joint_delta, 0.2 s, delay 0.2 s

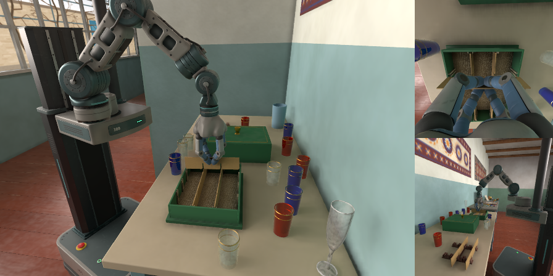R joints 38 -66 37 105 1 37 47, 546 80 107, 3 0 -100, 94 -34 3, 4, tips 0 -11 157, 11 0 156, 0 12 157, -12 0 157. Torso joints 565. Base. Camera 933 -508 481, -52 76 -39, 83 56 -2

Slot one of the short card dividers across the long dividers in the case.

R498495513507507478502496t500511494i484499490m500484490r516499491 B500500500
